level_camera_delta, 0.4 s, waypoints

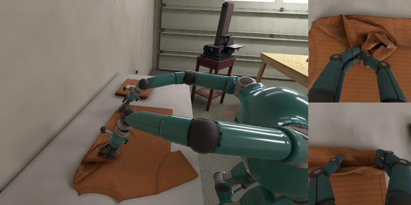R -194 587 987, -62 77 15, 14 -8 99, 80, tips 0 -49 146, 12 48 147, -12 48 147. L -181 575 537, -44 90 5, 14 1 99, 0, tips 0 8 147, 12 -6 148, -12 -5 148. Base. Camera 622, 2 49 87, 100 -4 0

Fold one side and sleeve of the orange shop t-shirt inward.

R515503498501500500501t500500500i500501500m500501500 L514497493502500510500t500467479i500524486m500525485
